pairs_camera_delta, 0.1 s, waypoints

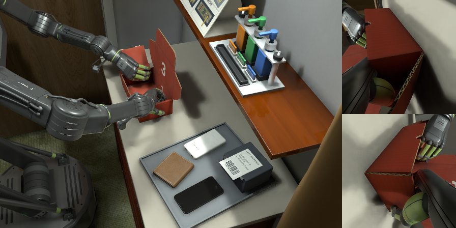R -40 -17 1325, 59 35 73, -39 -67 63, 21, tips 15 32 123, 21 69 124, 4 66 124, -13 66 121, -27 68 109. L -108 -155 1454, 75 19 63, -36 -68 64, 0, tips 16 -36 125, 21 -49 125, 4 -50 124, -13 -49 122, -28 -50 109. Base. Camera 1781, 1 -69 -72

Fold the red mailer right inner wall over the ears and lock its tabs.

R: position x=+1 y=+0 z=+1 rotation rx=+0.2 ry=+0.1 rz=+0.2 grip=-16 thumb thumb_x=+2 thumb_y=+21 thumb_z=-7 index index_x=-1 index_y=-16 index_z=-3 middle middle_x=+0 middle_y=-7 middle_z=-1 ring ring_x=+0 ring_y=-3 ring_z=+0 little little_x=+0 little_y=-3 little_z=+0 | L: position x=-3 y=+4 z=+7 rotation rx=-0.2 ry=-0.6 rz=+0.2 grip=+1 thumb thumb_x=+6 thumb_y=-16 thumb_z=-5 index index_x=+0 index_y=+8 index_z=-3 middle middle_x=+0 middle_y=+1 middle_z=+0 ring ring_x=+0 ring_y=+3 ring_z=-1 little little_x=-1 little_y=+0 little_z=+0 | base forward=+0 left=+0 turn_left=+0.0
